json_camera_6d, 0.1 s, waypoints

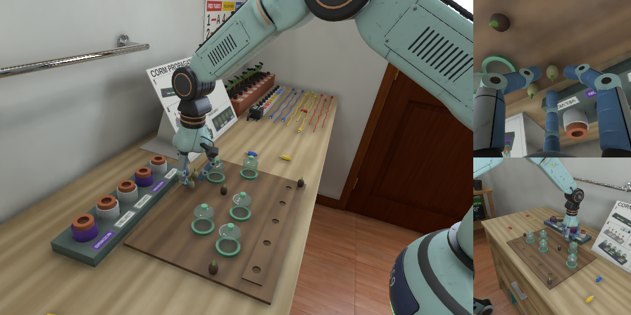R -120 49 767, -10 86 49, -98 -1 -19, 35, tips 0 -25 147, 22 13 147, -23 13 147. Base. Camera 481, 11 -86 -49
{"arm": {"position": [-0.120, 0.049, 0.767], "rotation": [0.157, 0.503, -0.850, -0.982, -0.008, -0.187], "gripper": 0.035, "thumb": [0.000, -0.025, 0.147], "index": [0.022, 0.013, 0.147], "middle": [-0.023, 0.013, 0.147]}, "base": [0.000, 0.000, 0.000]}

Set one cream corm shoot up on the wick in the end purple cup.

{"arm": {"position": [-0.122, 0.066, 0.776], "rotation": [0.157, 0.505, -0.849, -0.982, -0.010, -0.188], "gripper": 0.028, "thumb": [0.000, -0.022, 0.145], "index": [0.017, 0.010, 0.145], "middle": [-0.019, 0.011, 0.145]}, "base": [0.000, 0.000, 0.000]}
